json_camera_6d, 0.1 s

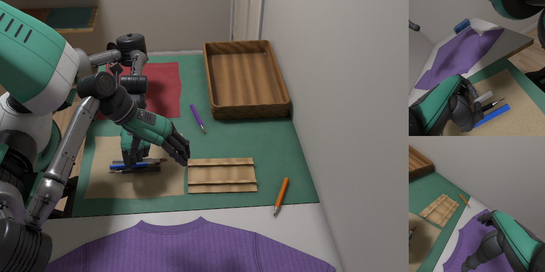R -103 39 997, 0 74 68, 100 1 -1, 96, tips 15 -12 123, 21 106 124, 4 106 125, -13 107 122, -28 104 102. L -210 76 1233, -11 74 67, -13 -67 73, 1, tips 18 -34 106, 18 -56 108, 7 -45 62, -10 -42 56, -22 -42 51. Base. Camera 937, 0 -74 -68
{"right": {"position": [-0.103, 0.039, 0.997], "rotation": [0.016, -0.676, 0.737, 1.000, 0.009, -0.013], "gripper": 0.096, "thumb": [0.015, -0.012, 0.123], "index": [0.021, 0.106, 0.124], "middle": [0.004, 0.106, 0.125], "ring": [-0.013, 0.107, 0.122], "little": [-0.028, 0.104, 0.102]}, "left": {"position": [-0.210, 0.076, 1.233], "rotation": [-0.986, 0.006, -0.169, -0.129, -0.675, 0.727], "gripper": 0.001, "thumb": [0.018, -0.034, 0.106], "index": [0.018, -0.056, 0.108], "middle": [0.007, -0.045, 0.062], "ring": [-0.010, -0.042, 0.056], "little": [-0.022, -0.042, 0.051]}, "base": [0.000, 0.000, 0.000]}

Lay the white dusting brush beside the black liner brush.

{"right": {"position": [-0.103, 0.040, 0.997], "rotation": [0.015, -0.676, 0.737, 1.000, 0.009, -0.013], "gripper": 0.096, "thumb": [0.015, -0.012, 0.123], "index": [0.021, 0.106, 0.124], "middle": [0.004, 0.106, 0.125], "ring": [-0.013, 0.107, 0.122], "little": [-0.028, 0.104, 0.102]}, "left": {"position": [-0.220, 0.096, 1.251], "rotation": [-0.991, -0.039, -0.126, -0.067, -0.676, 0.734], "gripper": 0.000, "thumb": [0.018, -0.038, 0.104], "index": [0.020, -0.050, 0.105], "middle": [0.007, -0.045, 0.062], "ring": [-0.010, -0.042, 0.056], "little": [-0.021, -0.041, 0.051]}, "base": [0.000, 0.000, 0.000]}
